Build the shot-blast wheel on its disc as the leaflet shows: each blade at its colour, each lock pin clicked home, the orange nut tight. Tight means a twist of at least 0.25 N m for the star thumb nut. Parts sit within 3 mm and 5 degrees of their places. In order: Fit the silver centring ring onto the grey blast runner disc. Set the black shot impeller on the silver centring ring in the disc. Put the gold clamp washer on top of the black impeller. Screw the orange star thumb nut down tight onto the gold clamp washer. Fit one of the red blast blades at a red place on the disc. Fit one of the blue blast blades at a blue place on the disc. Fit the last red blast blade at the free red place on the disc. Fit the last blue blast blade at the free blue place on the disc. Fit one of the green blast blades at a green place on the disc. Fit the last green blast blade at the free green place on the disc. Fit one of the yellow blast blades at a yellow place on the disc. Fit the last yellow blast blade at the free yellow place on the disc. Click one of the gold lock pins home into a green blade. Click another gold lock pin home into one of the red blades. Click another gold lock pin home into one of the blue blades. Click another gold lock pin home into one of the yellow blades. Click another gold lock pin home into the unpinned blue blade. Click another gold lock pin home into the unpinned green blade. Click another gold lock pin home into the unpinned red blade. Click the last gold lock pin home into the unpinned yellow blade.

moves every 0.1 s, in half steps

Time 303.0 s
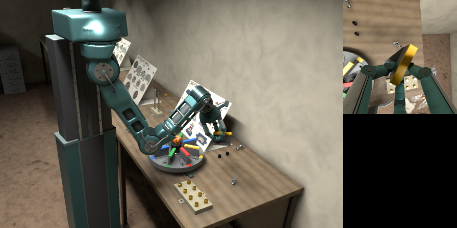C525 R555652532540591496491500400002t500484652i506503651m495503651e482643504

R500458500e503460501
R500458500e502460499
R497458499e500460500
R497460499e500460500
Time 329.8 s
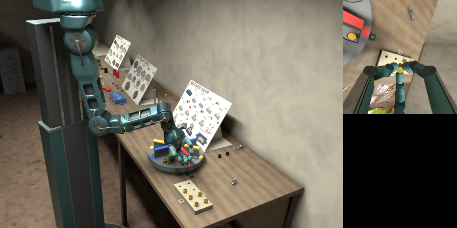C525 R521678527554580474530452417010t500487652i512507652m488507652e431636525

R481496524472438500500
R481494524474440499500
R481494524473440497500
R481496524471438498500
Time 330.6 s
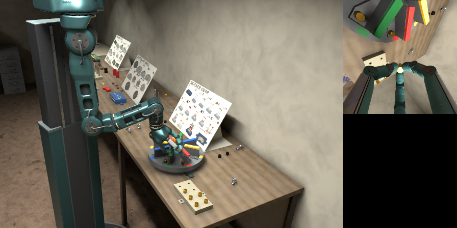C525 R513675538569572502572431497010t500487652i512507652m488507652e423637525

R481494524473438502500
R481492524473440502500
R481492524472440500500
R481492524472438500500
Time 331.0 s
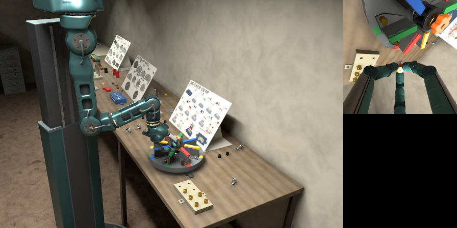C525 R508674544564574519562435544010t500487652i512507652m488507652e421637525

R482490526473438502500
R481490524473440502500
R481490524473438502500
R479490525474438504500
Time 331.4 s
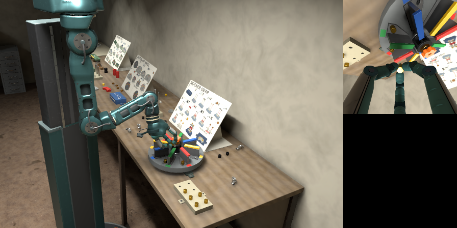C525 R504672549553579529538447576010t500487652i512507652m488507652e421637525

R482488526473440502500
R482488526473440502500
R481490524472438504500
R481490524472438504500
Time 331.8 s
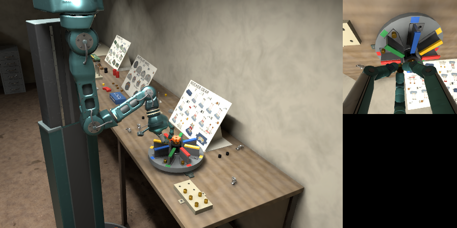C525 R499669555535588532492468595010t500487652i512507652m488507652e422637525

R481490524473440502500
R481490524473440502500
R481490524472440504500
R481490524472438504500
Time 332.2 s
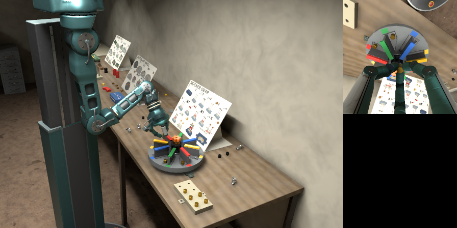C525 R495668559521594526455485588010t500487652i512507652m488507652e424637527

R481492524471438502500
R481494524471440502500
R481498522471440502500
R481500522472440504500
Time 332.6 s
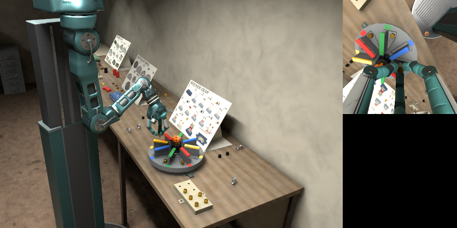C525 R490666564509599509416503555010t500487652i512507652m488507652e425637529

R482504522469440503500
R484508521469440503500
R482516522471442502500
R482530522471442502500
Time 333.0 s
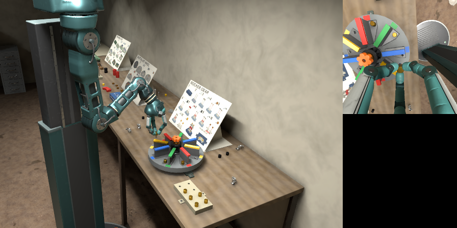C525 R486669569508599489401509511010t500487652i512507652m488507652e424637530

R488550513477452502500
R495570504487474500500
R499574496496490500500
R499564496
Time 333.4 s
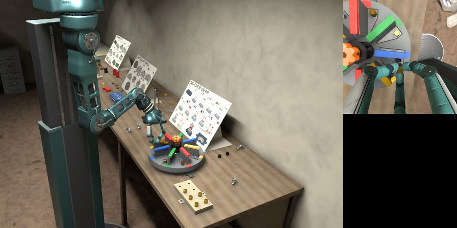C525 R485684569510598481401509492010t500487652i512507652m488507652e422637527

R499542498
R500516500
hold
hold
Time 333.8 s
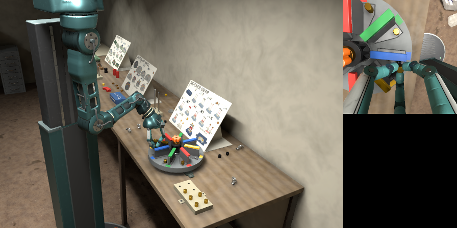C525 R485687569510598481401509492010t500487652i512507652m488507652e421637526

R501516502t500517491i480488487m522488485
R501532504t500518490i478487485m523487484
R501530504
R503522501m523487484
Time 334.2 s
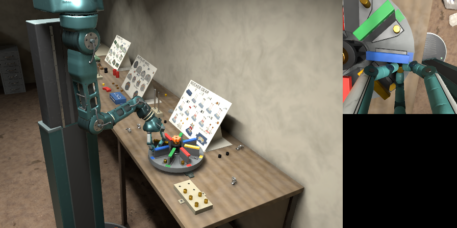C525 R485692570510598481401509492010t500488652i512507651m488507652e421637527

R501520497500500500500
R500518496
R500518496
R500522496
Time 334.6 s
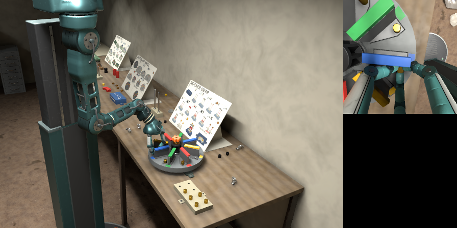C525 R485696569511598481401509492009t500488652i512507651m488507651e422637527

R501522497
R499524498
hold
R499516498
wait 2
R501512497499500503500t500509496i488493494m511493494
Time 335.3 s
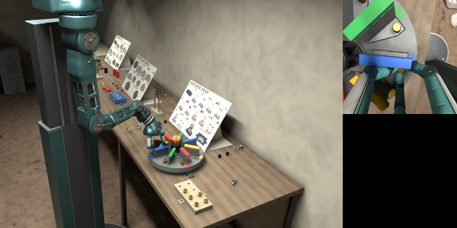C525 R485698569511598481401510492009t500488652i512507651m489506651e422637527

R501508497t500501500i499500500m501500500
R499504498t500499500i501500500m499500500
R499498498t500498500i501501500
R498478501t500498499i501501499m499501499
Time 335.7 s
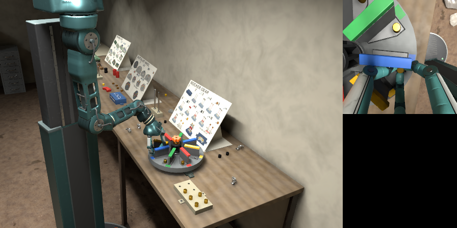C525 R485697569510598481401509492014t500486653i514508652m487508651e422637527

R498456505499500503500t500498499i502501499m498501499
R497436503t500497500i503502500m497502500
R500422500t500496500i502501501
R502406495m498501501
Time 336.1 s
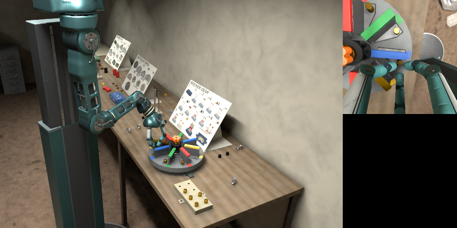C525 R485684570509598481401508492020t500482652i516509651m485509651e422637527

R508394488500504500500t500498500i501500501m498501501
R521404464501512502500
R537424439501522502500
R553462418498530501500
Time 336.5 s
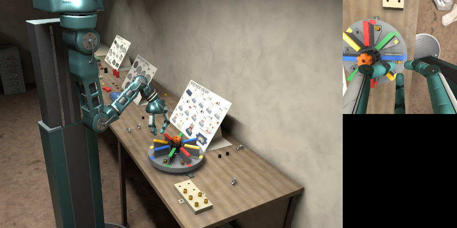C525 R489664562507598481400507501023t500480652i517510652m483510652e426636530

R560500405498536501500
R561522400500538500500
R559534401500538500500
R557540402500536500500
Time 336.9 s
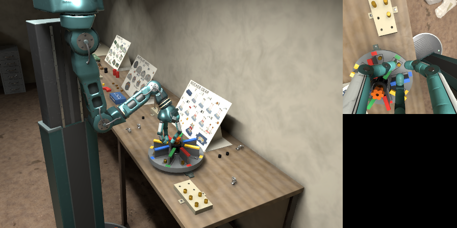C525 R502667541500598481404506528023t500480652i517510652m483510652e431636530

R555542402499536498500
R553546403499534498500
R552550404501532497500
R549558409501532497500
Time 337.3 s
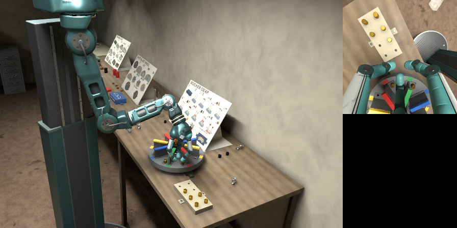C525 R514677520495598483415505552023t500480652i517510652m483510652e439635528

R544568417501528497500
R530576444501518497500
R517580470499510498500
R506570487
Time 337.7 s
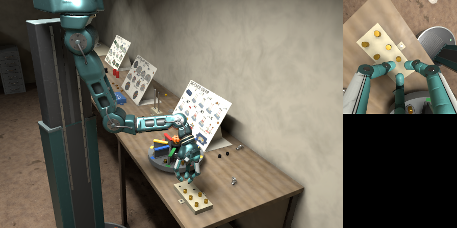C525 R521692508493599485424504565023t500480652i517510652m483510652e446633525

R500556496499502496500
R497546499
R497538497
R499520496
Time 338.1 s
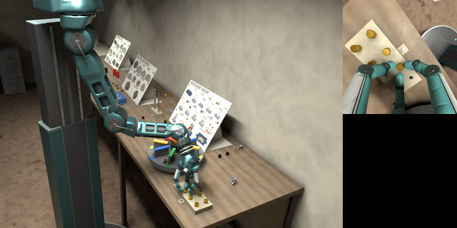C525 R521703507494599484424506565023t500480652i517510652m483510652e447632525

hold
hold
hold
Rt500504501i496498500m503498501
R500502500
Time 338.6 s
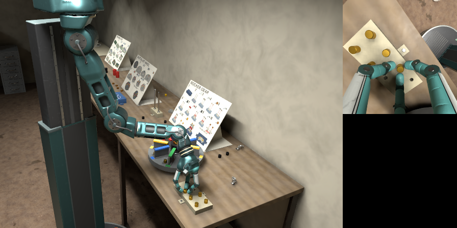C525 R521703506494599484424506565021t500481652i517510652m483510652e447632525

Rt500505500i496497500m504498500
R500500500t500506500i496497500m505497500
Rt500506500i495497500m505497500
Rt500502498i496498498m503498498
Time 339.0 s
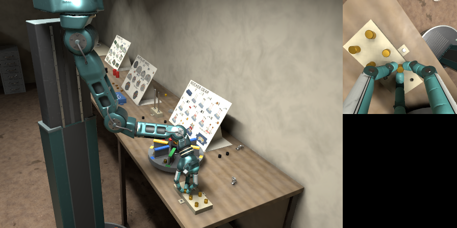C525 R521704506494599484424506565013t500486654i513508654m487508654e447632525

Rt500507495i490494494m509495494
Rt500512493i485491490m515491490
R500494500t500513494i484491490m516491490
R500486500t500512494
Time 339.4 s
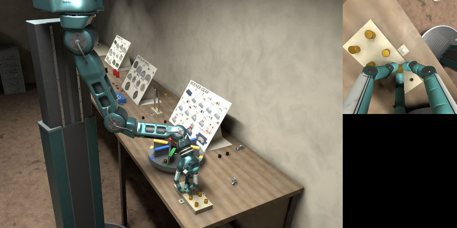C525 R521703507494599484424506565010t500487652i512507652m488507652e447632525

R498478501
R498472501499498498500
R499458503
R500438506
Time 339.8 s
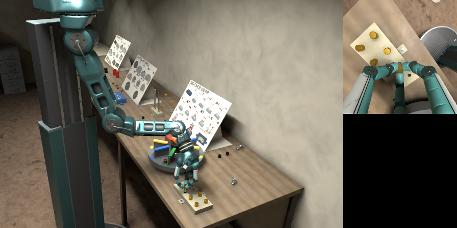C525 R521697507495599484424507564010t500487652i512507652m488507652e445633525

R500424523499502503500
R496420551498502505500
R493424573
R491432589500502506500
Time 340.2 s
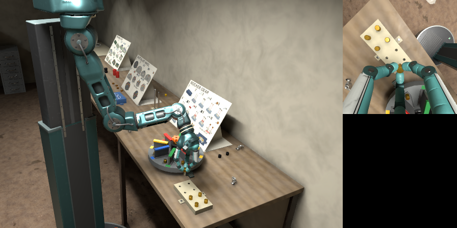C525 R520680516494598483424507565010t500487652i512507652m488507652e445633528

R489442592498502507500
R489454585498502505500
R490466570
R490476553
